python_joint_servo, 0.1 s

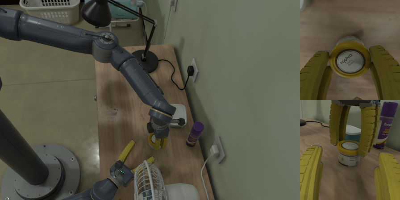R joints 34 20 -43 78 -72 33 -89, 701 21 66, 47 88 -3, 88 -47 0, 86. L joints 79 13 -90 54 -127 98 41, 745 100 49, 0 0 -100, 49 -87 0, 64. Camera 750 -390 1093, -6 55 -84, 98 21 7
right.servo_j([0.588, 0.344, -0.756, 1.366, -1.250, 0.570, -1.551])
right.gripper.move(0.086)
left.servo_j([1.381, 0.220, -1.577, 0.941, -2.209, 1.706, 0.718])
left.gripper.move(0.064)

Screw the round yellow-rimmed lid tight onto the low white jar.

right.servo_j([0.589, 0.343, -0.756, 1.363, -1.249, 0.572, -1.552])
left.servo_j([1.388, 0.218, -1.639, 0.940, -2.144, 1.649, 0.268])
left.gripper.move(0.054)
